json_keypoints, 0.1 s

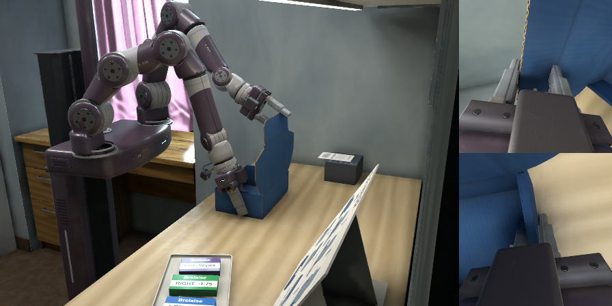R 492 -122 20, 41 -7 -91, -12 -99 2, 13. L 570 21 256, 85 -11 -51, -51 6 -86, 46. Base. Camera 797 -1186 535, -29 91 -30, 95 30 -2
{"right": {"points": [443.2, -113.5, 129.3, 494.2, -105.7, 19.8, 490.2, -138.6, 20.5]}, "left": {"points": [467.9, 34.2, 317.4, 553.2, 23.3, 227.5, 586.9, 19.2, 284.1]}, "base": [0.0, 0.0, 0.000]}

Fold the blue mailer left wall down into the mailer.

{"right": {"points": [441.7, -112.8, 127.5, 491.5, -113.8, 17.8, 489.3, -133.6, 18.8]}, "left": {"points": [457.8, 35.9, 297.2, 551.6, 24.5, 219.5, 574.2, 21.4, 262.1]}, "base": [0.1, 0.0, 0.000]}
